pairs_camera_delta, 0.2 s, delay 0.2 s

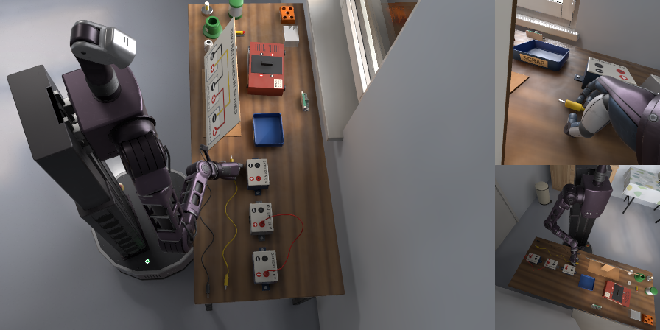R -59 -1 1623, 2 -10 99, 100 8 -2, 13, tips 16 19 90, 15 53 92, 6 37 62, -8 34 55, -18 32 50. Base. Camera 1503, 7 -37 -92

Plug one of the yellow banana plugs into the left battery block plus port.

position x=+6 y=+2 z=+1 rotation rx=-0.2 ry=+0.3 rz=-0.1 grip=-10 thumb thumb_x=-2 thumb_y=+7 thumb_z=+1 index index_x=+0 index_y=-8 index_z=+0 middle middle_x=-1 middle_y=+0 middle_z=+0 ring ring_x=+0 ring_y=-1 ring_z=+1 little little_x=+0 little_y=+0 little_z=+0 | base forward=+0 left=+0 turn_left=+0.0
